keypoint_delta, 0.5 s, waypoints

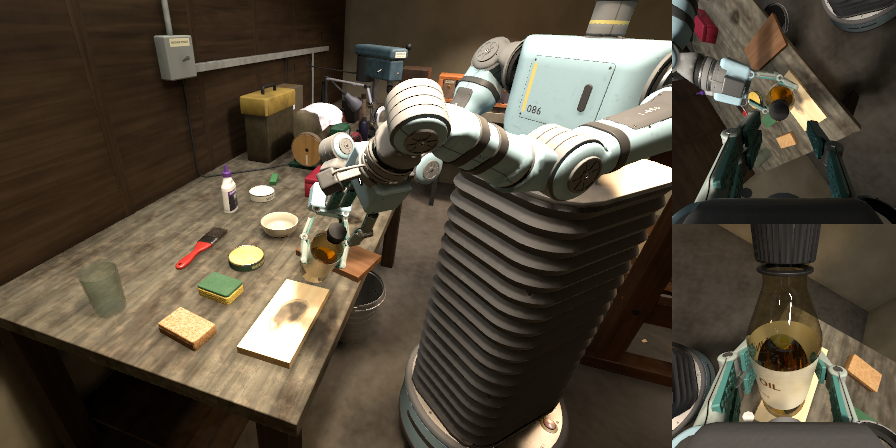R -12 415 594, -10 77 -63, -97 -22 -12, 62. L 29 275 503, -26 82 51, 36 57 -74, 58. Camera 614, 2 49 87, 100 -3 0

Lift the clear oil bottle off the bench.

R499498494493500502512505503 L501499501496500499502500502
